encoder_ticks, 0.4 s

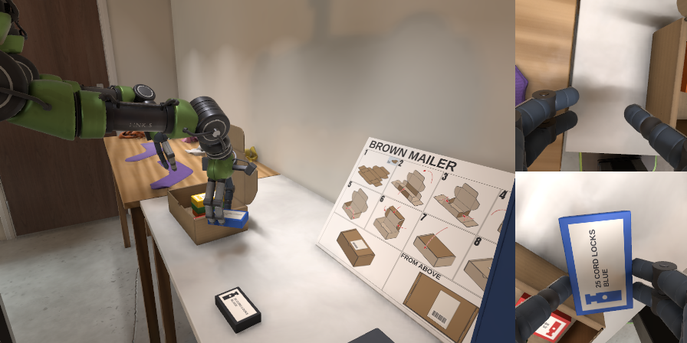R joints 2 -13 95 25 -56 130, 410 -201 883, -6 -7 -100, -78 -62 9, 47, tips 0 -31 145, 12 32 146, -12 32 146. L joints 11 -8 90 48 -87 63, 438 181 901, 23 -13 -97, -11 -99 10, 40, tips 0 29 145, 12 -28 147, -12 -28 147. Torso joints 830. Base. Camera 70 -806 1222, 56 76 -32, 81 -59 -1
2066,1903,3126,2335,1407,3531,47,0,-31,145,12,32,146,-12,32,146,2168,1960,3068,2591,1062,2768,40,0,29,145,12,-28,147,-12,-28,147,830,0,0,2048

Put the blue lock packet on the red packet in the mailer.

1853,1993,3058,2433,1237,3260,32,0,-19,142,12,22,144,-12,21,144,2169,1960,3067,2592,1062,2767,40,0,29,145,12,-28,147,-12,-28,147,830,0,0,2048
